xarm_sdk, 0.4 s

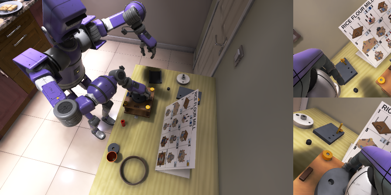R 492 65 979, -1 10 -99, 93 37 3, 95, tips 15 -10 124, 21 101 126, 4 99 126, -13 95 122. L 459 215 1162, -1 0 -100, -100 -5 1, 21, tips 15 -22 124, 15 -72 125, 7 -44 74, -10 -40 66. Base. Camera 798 -405 1786, -27 48 -83, 87 50 1
right.set_servo_cartesian([492.4, 64.5, 979.4, 178.5, -5.8, 112.0])
right.set_gripper_position(838)
right.move_thumb(14.8, -9.8, 123.7)
right.move_index(20.6, 100.8, 125.7)
right.move_middle(3.7, 99.0, 125.8)
right.move_ring(-12.6, 95.3, 121.6)
left.set_servo_cartesian([459.5, 214.9, 1161.6, 179.4, 0.0, -87.0])
left.set_gripper_position(182)
left.move_thumb(15.2, -22.1, 124.1)
left.move_index(15.5, -71.7, 125.2)
left.move_middle(6.5, -43.6, 74.3)
left.move_ring(-9.9, -40.2, 65.8)
base.move(0.0, 0.0, 0.0)

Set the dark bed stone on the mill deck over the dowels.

right.set_servo_cartesian([492.1, 64.5, 981.3, 178.7, -5.6, 112.0])
right.set_gripper_position(707)
right.move_thumb(16.9, 41.3, 124.1)
right.move_index(18.4, 75.6, 128.8)
right.move_middle(4.8, 85.4, 124.9)
right.move_ring(-12.3, 90.7, 122.3)
left.set_servo_cartesian([459.4, 214.8, 1161.5, 179.4, 0.0, -87.0])
left.set_gripper_position(184)
left.move_thumb(15.2, -21.5, 124.0)
left.move_index(15.4, -71.9, 125.7)
left.move_middle(6.5, -43.7, 74.1)
left.move_ring(-9.9, -40.2, 65.9)
base.move(-0.1, 0.0, 0.0)
